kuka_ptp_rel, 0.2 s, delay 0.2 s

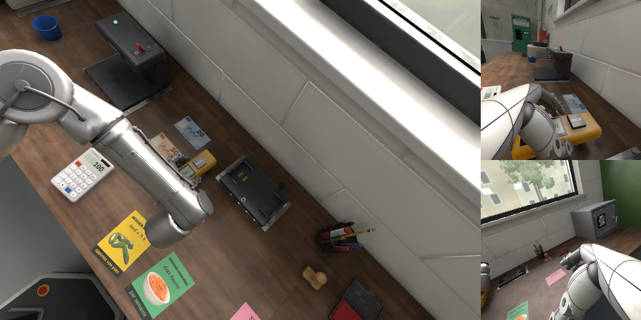R joints 49 50 -11 134 -114 79 -89, 481 -52 268, 4 79 -61, 100 -3 4, 104, tips 9 -10 133, 25 112 135, 7 113 135, -11 113 131. L joints 93 77 -115 102 -119 98 12, 542 564 64, 46 50 -74, 69 -72 -6, 50, tips 13 -18 134, 25 -84 135, 6 -84 135, -11 -83 131. Torso joints 684. Camera 577 293 758, 14 41 -90, 99 2 17

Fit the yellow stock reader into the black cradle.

L: PTP_REL {A1 1.21, A2 1.82, A3 -0.14, A4 1.91, A5 -4.29, A6 -4.03, A7 -4.90}
L: GRIP(35.0)
L: SET_thumb({thumb_x 0.0, thumb_y 2.1, thumb_z 1.0})
L: SET_index({index_x -0.2, index_y -1.0, index_z 0.1})
L: SET_middle({middle_x 0.1, middle_y -1.0, middle_z 0.1})
